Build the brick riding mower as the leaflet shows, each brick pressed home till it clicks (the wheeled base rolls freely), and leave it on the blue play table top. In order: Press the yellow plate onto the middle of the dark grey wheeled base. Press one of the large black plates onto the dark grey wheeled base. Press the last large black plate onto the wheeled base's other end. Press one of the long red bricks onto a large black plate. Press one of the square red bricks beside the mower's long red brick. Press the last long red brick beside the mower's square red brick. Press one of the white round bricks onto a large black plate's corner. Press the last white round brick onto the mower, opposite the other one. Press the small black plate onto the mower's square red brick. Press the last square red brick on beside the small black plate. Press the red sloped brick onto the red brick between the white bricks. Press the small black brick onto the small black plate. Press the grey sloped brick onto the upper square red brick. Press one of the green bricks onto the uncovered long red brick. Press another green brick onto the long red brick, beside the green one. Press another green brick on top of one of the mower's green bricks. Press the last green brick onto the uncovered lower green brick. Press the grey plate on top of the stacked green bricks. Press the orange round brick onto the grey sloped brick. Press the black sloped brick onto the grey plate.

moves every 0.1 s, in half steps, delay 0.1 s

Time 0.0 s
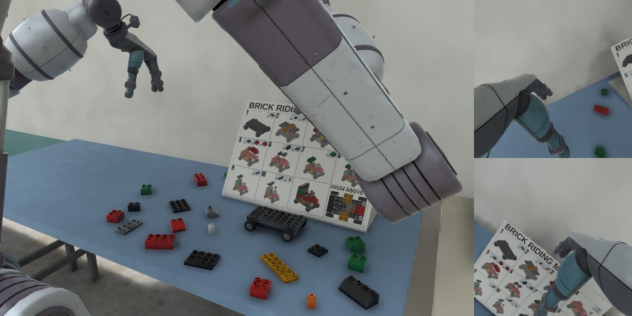C518 R541543486501600500540500592119t521487652i530630654m506630654e554548368 L426536522501600500460501408119t521513652i530370654m506370654e322539461

hold
R500492500
R500480500
R500458500
R500438500
R500436502
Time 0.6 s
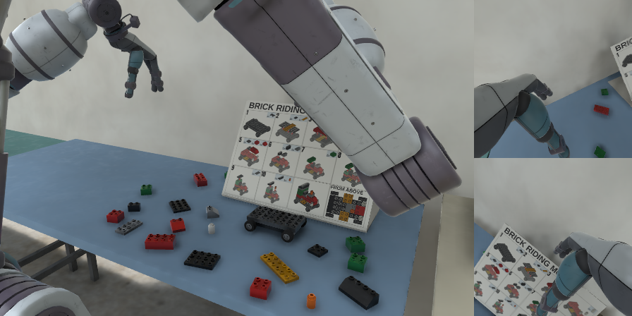C518 R541534486501600500540500592119t521487652i530630654m506630654e556546372 L427536522501600500460501408119t521513652i530370654m506370654e322539461

R500454502
R500476500
hold
R500498500
hold
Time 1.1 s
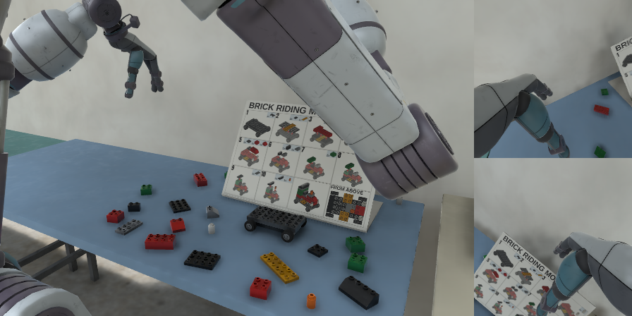C518 R541527486501600500540500592119t521487652i530630654m506630654e557543376 L427536522501600500460501408119t521513652i530370654m506370654e322539461

hold
B495499494
B482498479
B466497461
B455497449
B453497446
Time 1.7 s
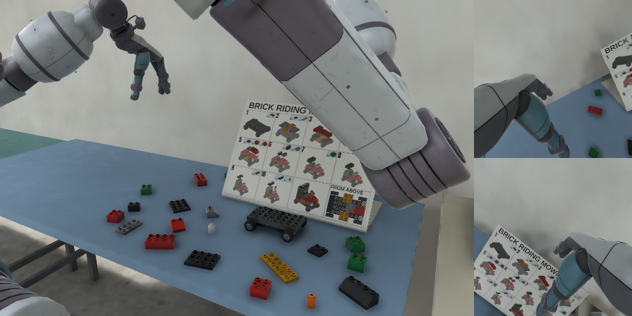C518 R548529469500600498547501588119t521487652i530630654m506630654e554543351 L437537513501600499453500412119t521513652i530370654m506370654e329539459

B460497454
B474498470
hold
hold
hold
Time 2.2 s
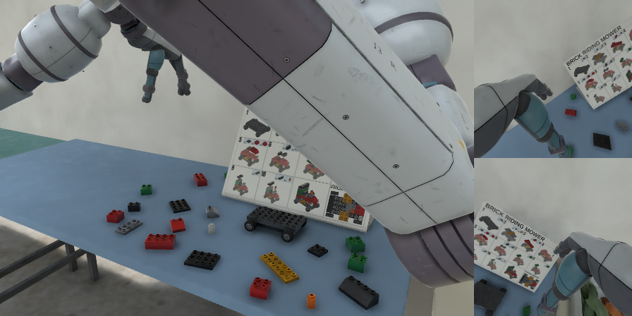C518 R553527437501600500557499582119t521486652i530630654m506630654e548543327 L448535494501600501443501418119t521514652i530370654m506370654e334539457

hold
hold
hold
hold
hold
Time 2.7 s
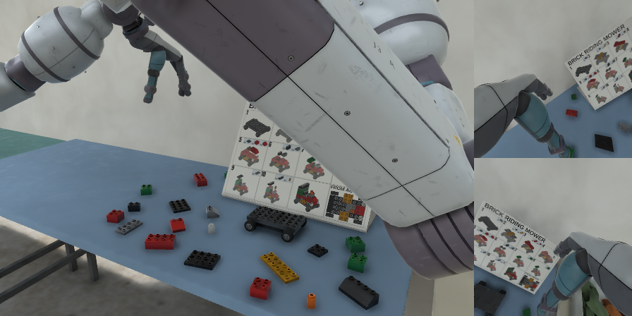C518 R554527438501600500557500582119t521486652i530630654m506630654e548543327 L448535495501600500443501418119t521514652i530370654m506370654e334539457

hold
hold
hold
Ri498500500m500488500
Ri495500500m500458491
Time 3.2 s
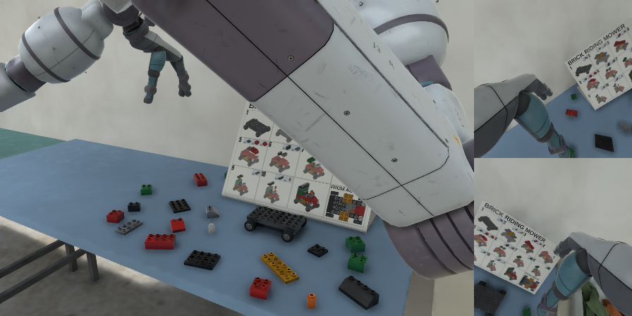C518 R554527438501600500557500582119t521486652i530630654m506630654e548543328 L449536496501600500443501418119t521514652i530370654m506370654e334539457

Ri493500499m501433464
Ri494500499m503442446
Rm501469455
Rm500492479
Rm501497491
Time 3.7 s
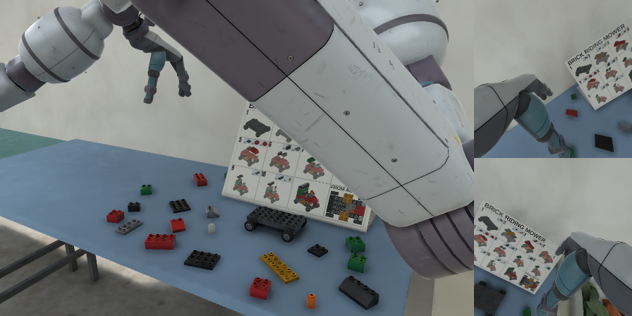C518 R554527438501600499557500582086t521486652i522629653m508555601e548543328 L449536496501600500443501418119t521514652i530370654m506370654e334539457

Rm501500494
Rm501500495
R498502500t500503501i500490502
R495508495t500506501i500486502
R490518490500502500500t500509501i500485501
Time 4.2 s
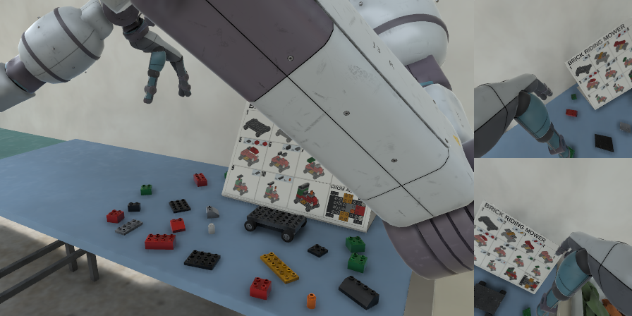C518 R553528438501600499557500582081t522488652i522624654m509555593e548544327 L449536496501600500443501418119t521514652i530370654m506370654e334539457

R483528484500506500500t500510500i500488500
R474540478500508500500t500510500i500489500
R467552472500510500500t500511500i500490496
R462562467500514500500t500511500i501490490
R461566465500514500500t500510499i502490485
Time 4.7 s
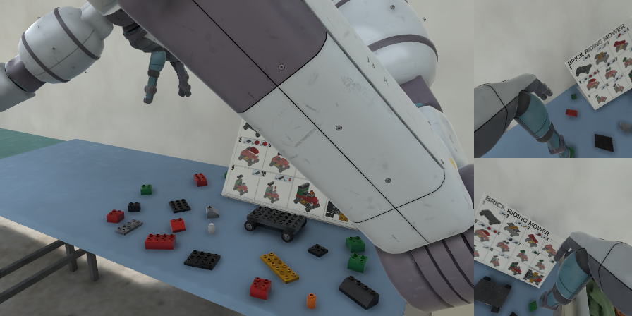C518 R547538433500600500563500578054t522504653i522602652m509555593e541551318 L449536496501600500443500418119t521514652i530370654m506370654e334539457

R459566464500514500500t500510494i502491485
R457566464500514500500t501511487i502491491
R456568466498514500500t502511481i501496496
R459568464498514500500t502509486i501497499
R459568464500516500500t501506493i500498500
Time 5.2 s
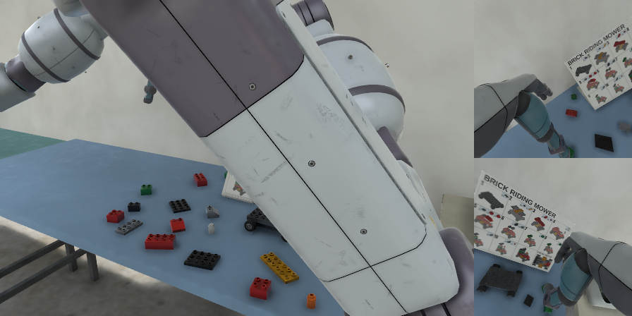C518 R536556423500600500573500569029t524522637i525589635m509555593e530559304 L449536496501600500443501418119t521514652i530370654m506370654e334539457

R457568464500516500500
R457568464498514500500e457518452
R457568464498514500500t500501500e459516452
R459568464500514500500e455516453
R457570464500514500500t500502500e451518452
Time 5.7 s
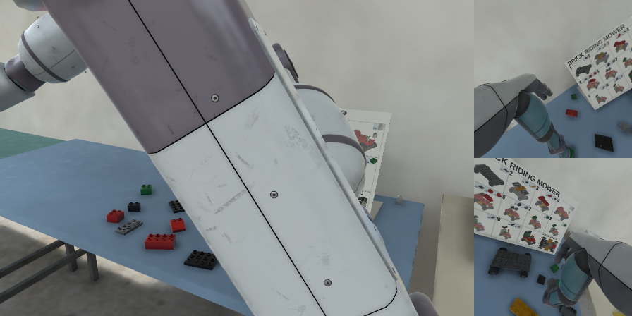C518 R525575413500600500582500558024t524527634i525587635m509555593e517565291 L449536496501600500443501418119t521514652i530370654m506370654e334539457

R458566466500514500500t500501499i500499499m500500499
R460566467500512500500t500502500i500499500
R466560470500510500500t500501500
R474552478500508500500
R485540486500506500500
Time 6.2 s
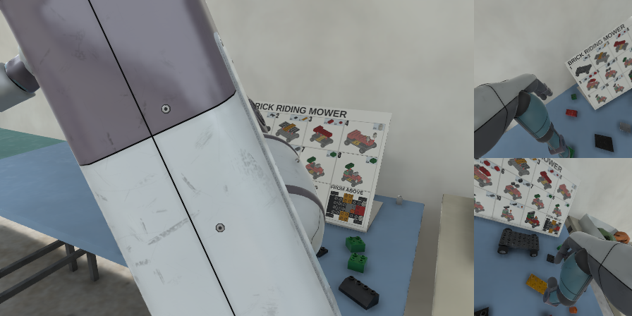C518 R514592405500600500588500548021t524529634i525587635m509555592e505568280 L449536496501600500443501418119t521514652i530370654m506370654e334539457

R492528492i500501500e494498490
R497516497
R500508500
hold
hold
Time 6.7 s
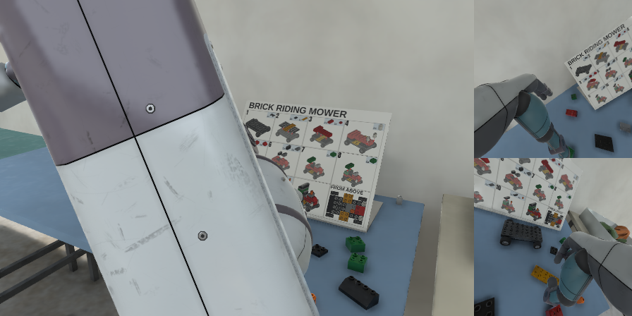C518 R513597403500600500589500546022t524529633i525587635m509555592e504568278 L449536496501600500443501418119t521514652i530370654m506370654e334539457

hold
hold
R502510498
R504524499500502500500
R507542497500504500500m500500501
R509554498500506500500
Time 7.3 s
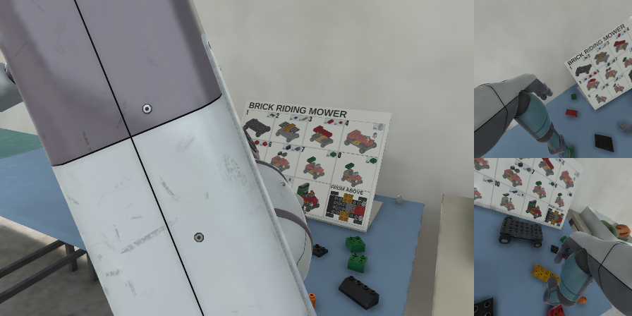C518 R514602403500600500589500545022t524529633i525587635m509555593e503568277 L449536496501600500443501418119t521514652i530370654m506370654e334539457

R506548499
R502530500
R498514500
hold
hold
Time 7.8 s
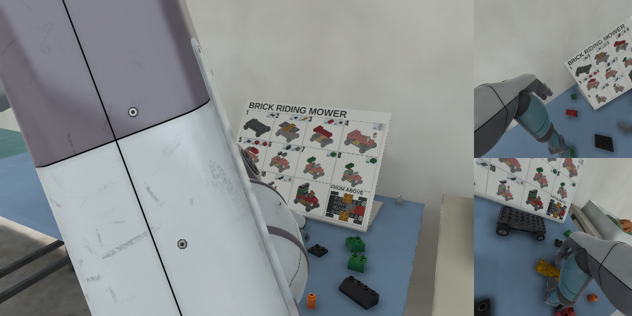C518 R514610403500600500590500543022t524529633i525587635m509555593e501568276 L449536496501600500443501418119t521514652i530370654m506370654e334539457

hold
R500502500
R500506500e506498499
R500510500
R502510500
R500508500
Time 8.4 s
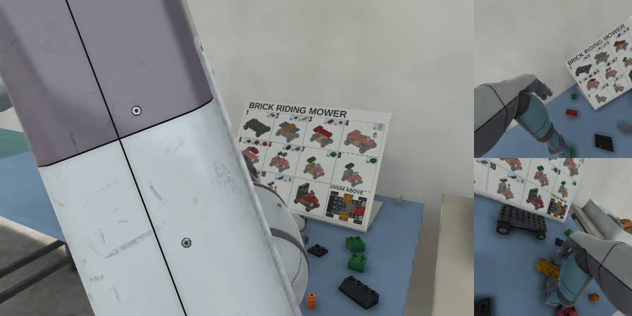C518 R515612403500600500590500543022t524529633i525587635m509555593e501568276 L449536496501600500443501418119t521514652i530370654m506370654e334539457

R500508500
R500508500
R500500500
Ri500500501
hold
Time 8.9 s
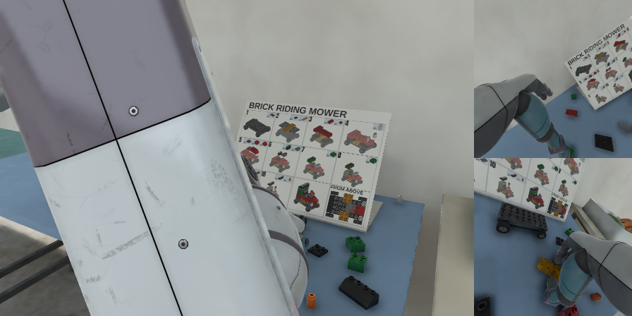C518 R515612403500600500590500543022t524529633i525587635m509555593e501568276 L449536496501600500443500418119t521514652i530370654m506370654e334539457

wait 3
R504496501
R506494501t500502500i500498500
Rt500505500i500495500
hold
Ri501495500
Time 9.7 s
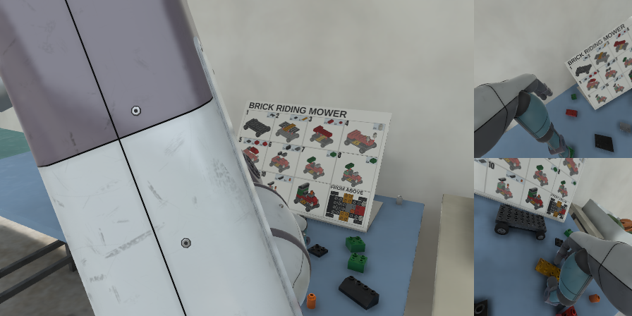C518 R515611403500600500590500543017t524532634i525584635m509555593e501568276 L449536496501600500443501418119t521514652i530370654m506370654e334539457

Rt500502500i501495500
hold
Rt500498500i500499500
Rt500503498i500496498m500500498
Rt501507496i501492496m500499496
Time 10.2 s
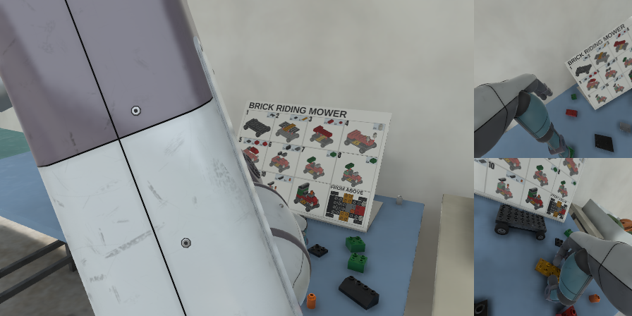C518 R515611403500600500590500543014t524533634i526580636m509555593e501568276 L449536496501600500443501418119t521514652i530370654m506370654e334539457

Rt501512496i502488495
Rm500500496
Rt501512495m500500496
Rm500500496
Rm500500496
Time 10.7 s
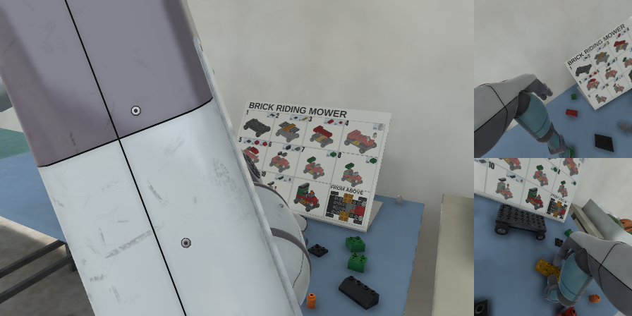C518 R515611403500600500590500543013t524534634i526579636m509554587e501568276 L449536496501600500443501418119t521514652i530370654m506370654e334539457

hold
R502498500i502487494m500500496
R502486500
R501470504500496500500m500500496
R500460516500476500500
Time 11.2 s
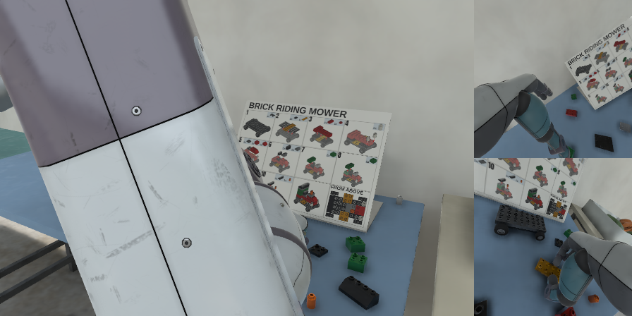C518 R515609403500600500590500544013t525534634i526579636m509554581e502568277 L449536496501600500443501418119t521514652i530370654m506370654e334539457

R503456533500454500500m500501498
R505462542500438500500e597454505
R505474542500430500500e610442504
R505480542502426502500
R505484544502426502500
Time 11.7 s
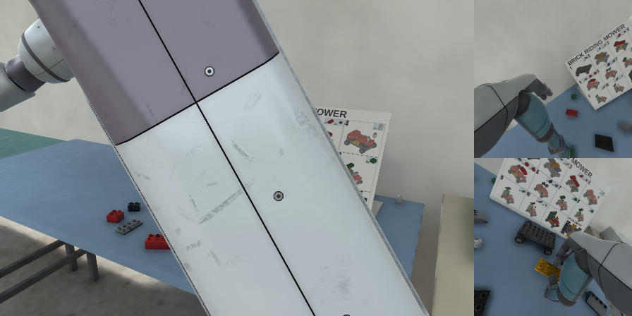C518 R516600412502600499558500582013t525534634i526579636m509555579e526556279 L449536496501600500443500418119t521514652i530370654m506370654e334539457

R504484546502426502500
R504486548501426504500
R506486548501426504500
R506488546501426504500
R506488546501426504500
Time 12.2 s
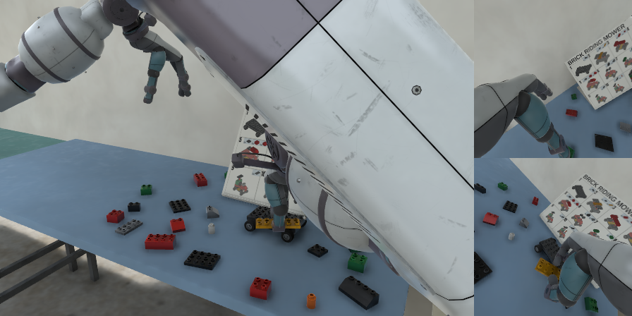C518 R516597425502600499492501600013t525534634i526579636m509555579e549540291 L449536496501600500443501418119t521514652i530370654m506370654e334539457

R508488549501426504500
R505490550501426504500
R505492550500428502500
R503492552500432502500
R503496550500440502500
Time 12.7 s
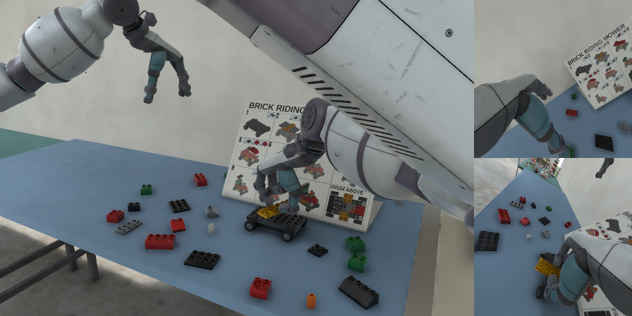C518 R518594437502600500430501572013t525534634i526579636m509555579e558533314 L449536496501600500443500418119t521514652i530370654m506370654e334539457

R502508539500460502500
R500516527500482502500
R499512512
hold
hold
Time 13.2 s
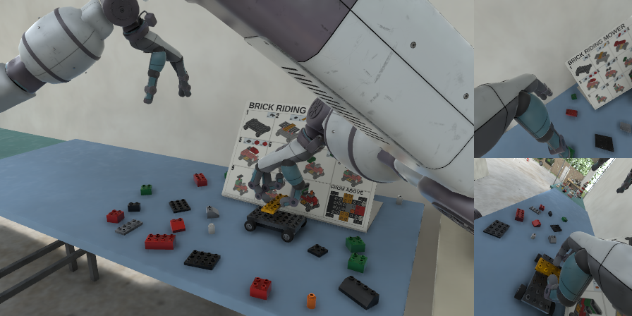C518 R518596445500600500415500552013t525534634i526579636m509555579e556534325 L449536496501600500443500418119t521514652i530370654m506370654e334539457

hold
hold
R501504496498498500500t500512495m500501500
R500508492498498498500
R498518491
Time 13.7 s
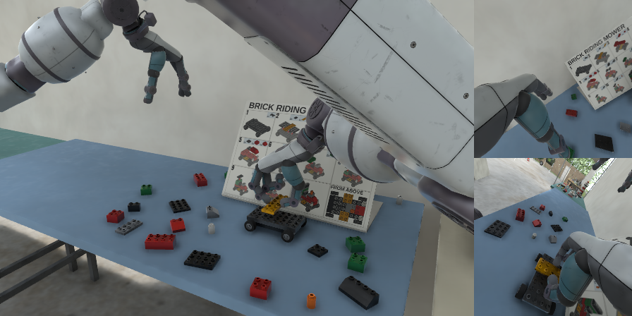C518 R518597444501600500414501552014t524534634i526579636m509556579e556534325 L449536496501600500443501418119t521514652i530370654m506370654e334539457

R498524491
R499522494
R500514498
hold
hold
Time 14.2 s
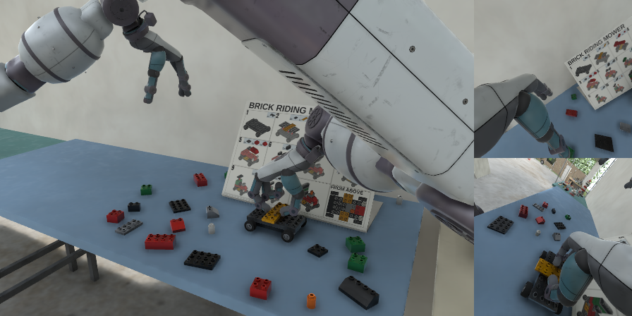C518 R517602443501600500414501552014t524534634i526579636m509556579e555535323 L449536496501600500443501418119t521514652i530370654m506370654e334539457

hold
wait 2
R502500500498502500500
R502502502498504500500
R500502502
R498504500
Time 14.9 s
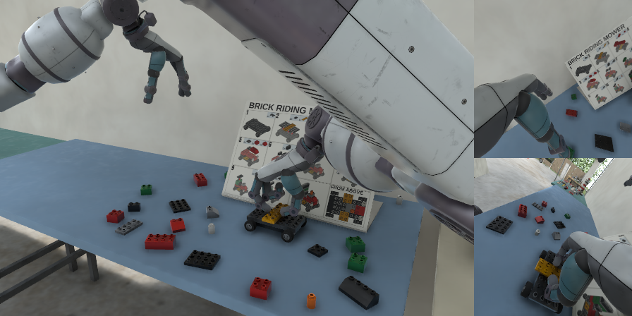C518 R517602443501600499415502553014t524534634i526579636m509556579e555535324 L449536496501600500443500418119t521514652i530370654m506370654e334539457

R500504500
R500506500
hold
hold
hold
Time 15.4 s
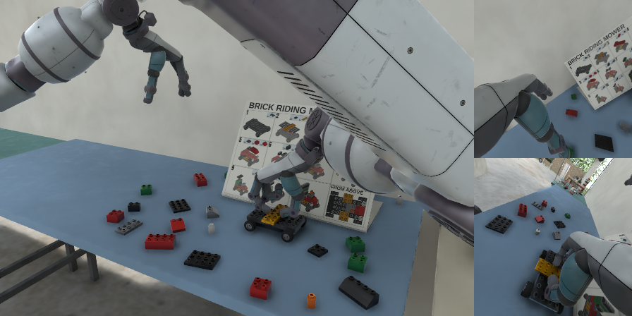C518 R517603443501600499415502553014t524534634i526579636m509556579e555536324 L449536496501600500443501418119t521514652i530370654m506370654e334539457

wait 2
Rt500506498i501493498
Rt501500500i500499500
Rt500499500i500501500
hold
R500500500t500498500i500502500
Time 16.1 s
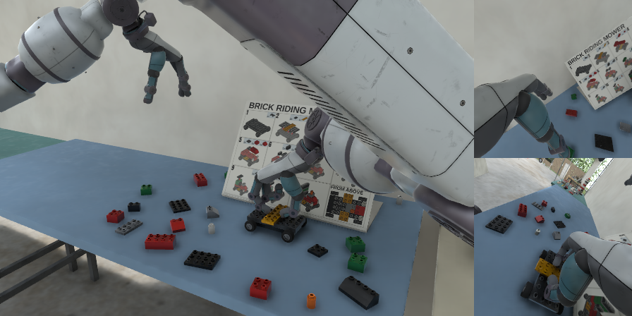C518 R517603443501600499415502553014t524533634i526580636m509556579e555536324 L449536496501600500443500418119t521514652i530370654m506370654e334539457

Rt500497500i500505500m500499503
Rm500498508
Rt500500499m500498509
Rm500499509
Rm500501506
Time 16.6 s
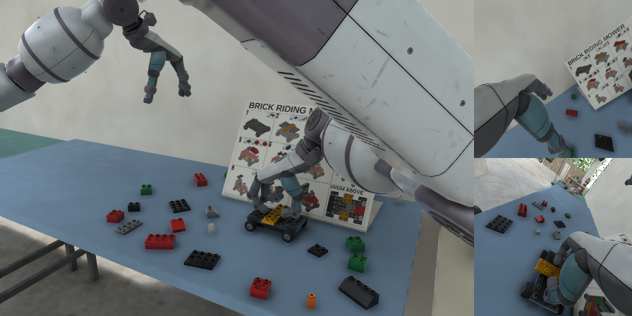C518 R517603443501600499415502553018t524531634i526585636m509554587e555536324 L449536496501600500443501418119t521514652i530370654m506370654e334539457

Rm500501504
R500498500
R500494500
R500488500m500500501
R502486502t500503500i500496499
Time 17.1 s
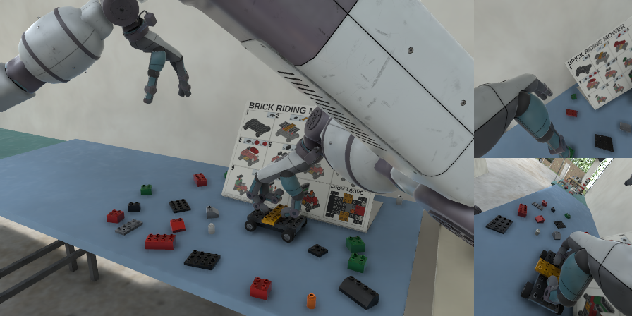C518 R517602443501600499415502553018t524531633i526585636m509554592e555535324 L449536496501600500443501418119t521514652i530370654m506370654e334539457

R505488505502500502500t500505500i500494499
R505494507502498502500
Ri500496500
hold
Rt500501500
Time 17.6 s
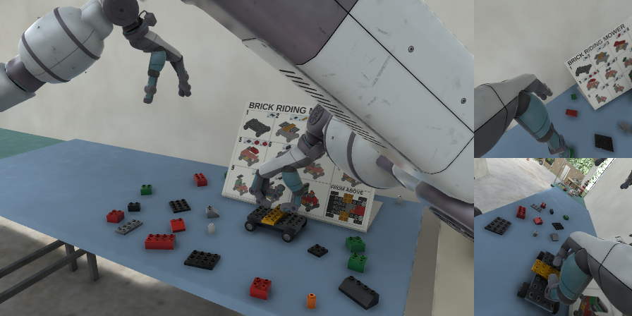C518 R518600444500600500415500552010t524536633i526578635m509554593e556535324 L449536496501600500443500418119t521514652i530370654m506370654e334539457

Rt500502500
Rt500500499i500497499m500500499
R500502500t500499500i500500501m499500500
Rt500500499i500499500m499500500
R500506500t500502500i500501500m500500501
R500510500i500501500
R500512498t500501501
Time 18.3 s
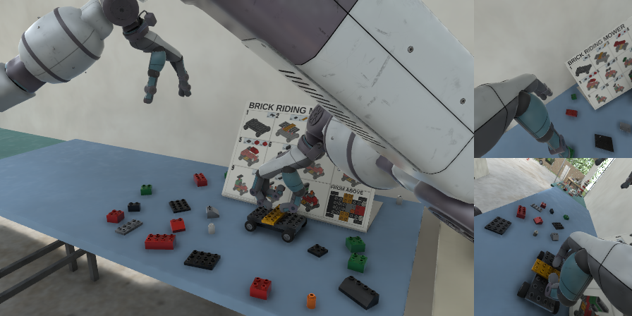C518 R518601444500600500415500553007t524538632i526577635m508554593e555535324 L449536496501600500443501418119t521514652i530370654m506370654e334539457

R500512498
R502514498
R502518498
R502522498500500500500
R500526498t500497503
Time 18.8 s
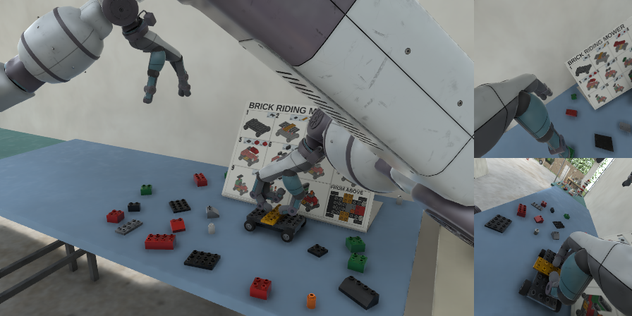C518 R518602444500600500415500553005t524541631i526578635m508554593e555536324 L448536495501600500443501418119t521514652i530370654m506370654e334539457

R503530497t500498502i500499500m500500499
R503532497t500501501i500497499m500500497
R503532497t501503501i501494499m500499496
Rt501505501i501492498m500500496
Rt501505501i501492498m500500496
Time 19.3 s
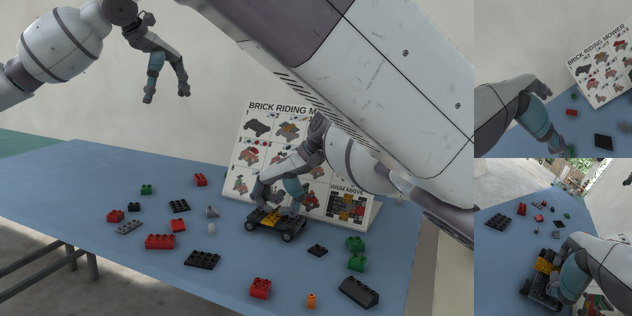C518 R518604444500600500415500553002t524543628i527576633m509554590e554536324 L448536495501600500443501418119t521514652i530370654m506370654e334539457

Rm500500496
Rt501502502i501494499m500500496
Rt501500503i501496500m500500496
R500520498t501499504i500498501m500500496
R498512498t501497505m500500496
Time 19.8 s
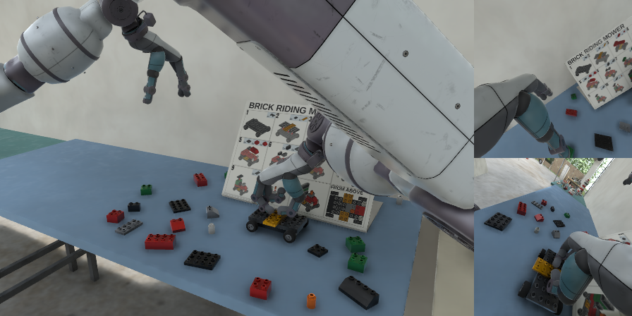C518 R519604444500600500415500553000t524545627i527573632m509554584e554536324 L448536495501600500443501418119t521514652i530370654m506370654e334539457

R498504500t500496505i499501502
R496498499t500495504m500501499
R496490499i499503501m500501501
R498486500t500494503i499504501m500500508
R500488500m500500508
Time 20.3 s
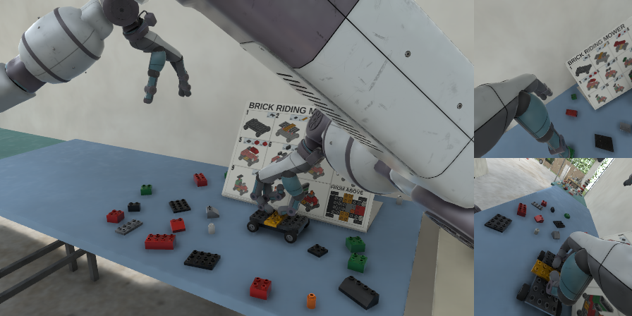C518 R518602444500600500415501553004t524541632i527575635m509555581e555536324 L449536496501600500443501418119t521514652i530370654m506370654e335539457

Rt500498501m500500508
Rm500500506
R500500500t500501500m500500503 L500500500
R500494500t500497500i500503500m500500502
R500484500t500494501i499507500
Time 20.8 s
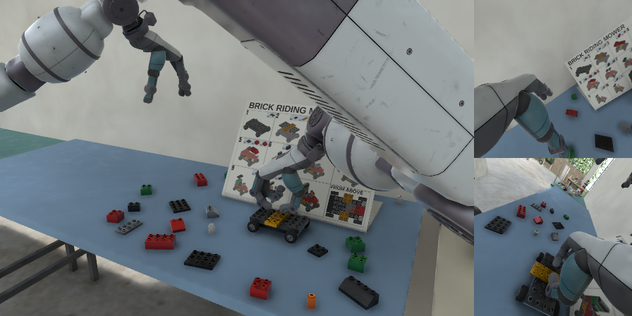C518 R518600444500600500415500553008t524538633i526578635m509554592e555535324 L449535496501600500443501418119t521514652i530370654m506370654e335539457

R486474507500504500500t500490502i499509500
R466466517500510500500t500490501i498510500
R440470530500516500500t500489503i498510503
R418482539500522500500t497489508i498510508
R406492545500526500500t496492509i498506509
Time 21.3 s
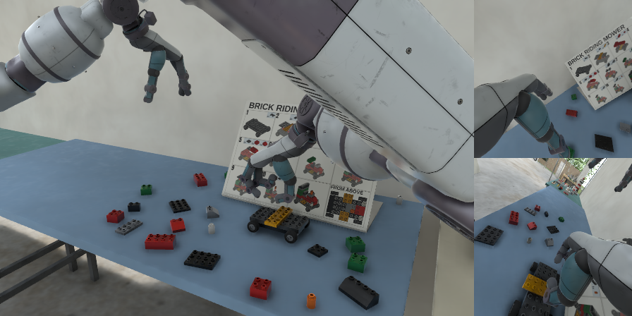C518 R509593449500600500420501560029t524524636i524592638m509554593e553537328 L449535496501600500443501418119t521514652i530370654m506370654e335539457

R404496546502528500500t497496507i499503507
R404498546502528500500t498499503i499503504
R404500544502528500500
R404500544502528500500t500500501
R404500544502528500500t502498501
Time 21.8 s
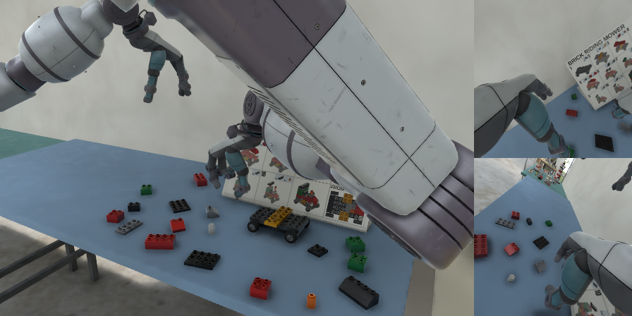C518 R483592461500600499439500579039t520518645i522599647m509554593e541547340 L449535496501600500443501418119t521514652i530370654m506370654e335539457

R404502546500528500500
R404504546500528498500
R413514540502524498500
R430524532502518498500
R455528519502512498500
